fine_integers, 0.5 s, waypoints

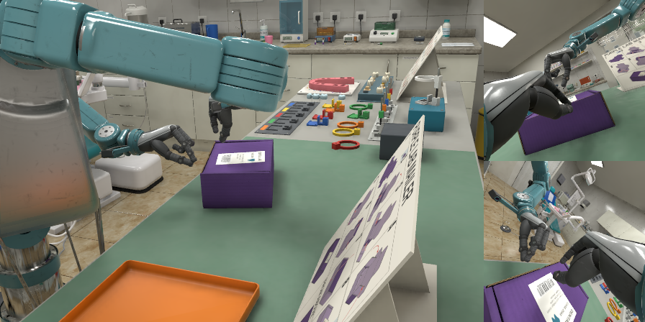R 446 -85 990, 6 34 -94, 16 93 34, 11, tips 15 29 124, 16 65 125, 6 44 74. L 384 -46 928, 33 -75 -58, -59 32 -74, 0, tips 15 -41 124, 17 -53 126, 6 -44 68. Base. Camera -139 -961 1300, 56 76 -34, 79 -61 -5
44625,-8460,98960,2618,30496,5355,1088,1526,2862,12405,1568,6516,12502,627,4384,7424,38399,-4630,92848,11293,-25516,14336,0,1472,-4140,12395,1690,-5321,12567,644,-4421,6778,0,0,0

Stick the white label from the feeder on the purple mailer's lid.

41675,-18971,103618,2611,30523,5363,3920,1524,958,12409,1567,8385,12538,610,4376,7453,40627,682,100947,11259,-25521,14358,4223,1472,-748,12435,1508,-8647,12589,644,-4392,7421,-8,8,-1
